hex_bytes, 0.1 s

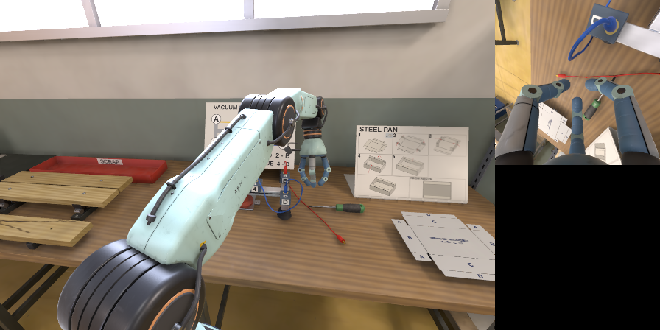R 216 425 657, 2 91 -42, 34 39 85, 28, tips 0 -22 147, 19 11 146, -20 11 146. Base. Camera 578, -1 47 88, 100 3 0

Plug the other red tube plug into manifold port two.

7CE7EB88A85A7B9750CD2800800800800800800800800800800800800
